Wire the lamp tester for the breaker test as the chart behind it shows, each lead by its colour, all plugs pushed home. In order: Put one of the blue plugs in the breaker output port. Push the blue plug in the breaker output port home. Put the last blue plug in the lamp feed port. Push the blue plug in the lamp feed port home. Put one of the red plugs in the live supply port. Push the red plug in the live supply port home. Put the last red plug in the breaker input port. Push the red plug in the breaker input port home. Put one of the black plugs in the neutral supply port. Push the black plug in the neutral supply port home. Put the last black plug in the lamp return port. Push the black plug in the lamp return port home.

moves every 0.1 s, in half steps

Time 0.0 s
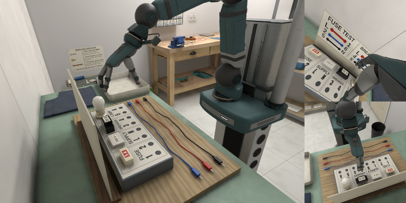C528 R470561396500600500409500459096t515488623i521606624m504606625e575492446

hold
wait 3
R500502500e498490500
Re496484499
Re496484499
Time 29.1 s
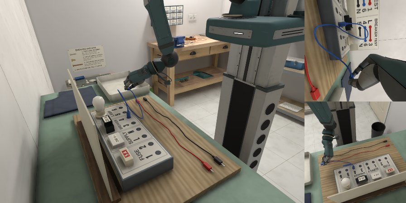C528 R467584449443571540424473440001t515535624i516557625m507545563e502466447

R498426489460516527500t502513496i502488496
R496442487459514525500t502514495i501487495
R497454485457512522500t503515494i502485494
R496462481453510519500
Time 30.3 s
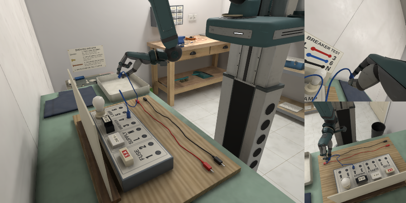C528 R464563434433571477426435517001t515535624i516557626m507545562e505459444

R492498478455506481500
R492502478457508479500
R492504480458508476500
R494510480461510472500
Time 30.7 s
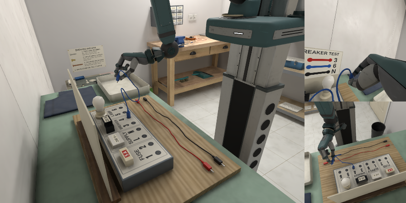C528 R463564429443570457418458540001t515535624i516558626m507545563e507454442

R493516482463512468500t502508498i501493498
R493534484468514467500
R496560491472514468500t502509497i501491497
R499578496478512475500t502511497i501489496
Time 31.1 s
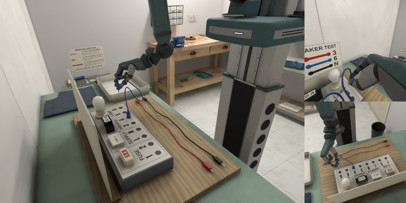C528 R462574425455571445417489554001t515535624i516558626m507545563e508453441

R498580500488508488500t503512496i502487495m500500499
R500564502497502495500t503514496i503486495
R502542502t503515495i503485495
R502522502t502513496i501488496
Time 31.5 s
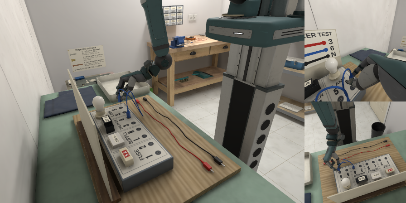C528 R462587425457570444418494556001t515536624i517557626m507545562e503465440

R500508502t502508497i500492497
Rt502506498i500494498
Rm500500501
hold
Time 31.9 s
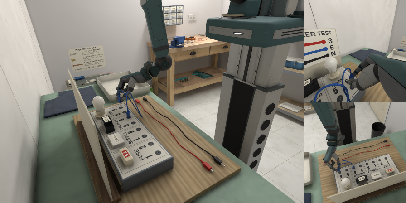C528 R462587425457571444418494556001t516535624i516558626m507545563e503466440

Rt501507498
hold
hold
hold
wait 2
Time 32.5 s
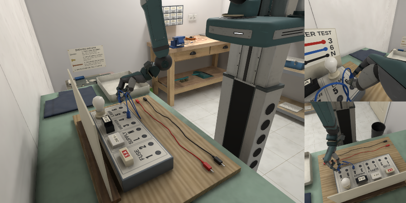C528 R462587425457571444417494556001t516535624i516558626m507545563e503466440

R500506498504496503500
R498512498509494508500
R498514498
R498512500502498502500
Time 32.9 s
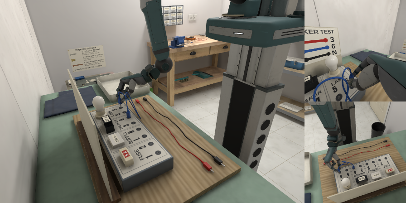C528 R462589425456571445416489553001t516535624i516558626m507545563e502469440

R500510500
R500508500
hold
R500502500
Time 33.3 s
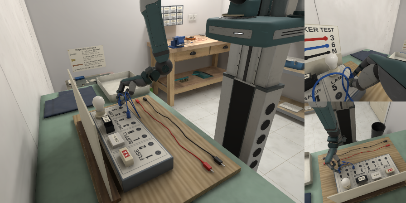C528 R462591425456571445416489553001t516535624i516558626m507545563e501471439

hold
hold
R502504500t500508498i501492498
R502508500
R500510500t500509498i501491497
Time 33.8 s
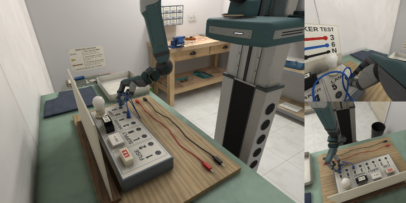C528 R462591425456571445416489553001t516535624i516558626m507545563e501472439

R500510500t501510497i502489496
Rt501512496i502487495
Rt501514495i502486495m500500499
Rt501516494i503484494
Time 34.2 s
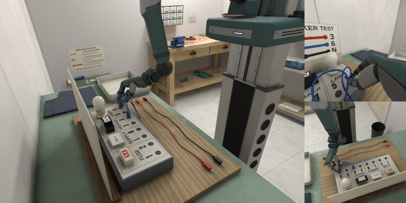C528 R462592425456571445416489553001t516536624i516557626m507545563e501473439

Rt501517494i503483493
Rt501513496i503487495
R500502500t500504499i500495499
R500500500t500499500i499501500
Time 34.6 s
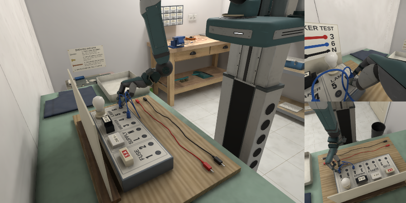C528 R462592425456571445416489553001t516535624i517558626m507545562e501473439

R500498500t500497500i499503500
R500496500t500496500i500503500
R498486500500500498500
R496478499501500496500t500499500i499503500m500500501
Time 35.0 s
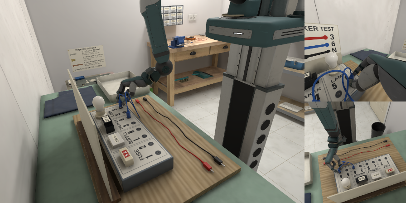C528 R462591425456572446416489553006t516532624i516561626m507545562e501471439

R496478499m500500504
R498482500502500498500m500499504
R498490500t499499500m499499507
Ri500499499m499499504
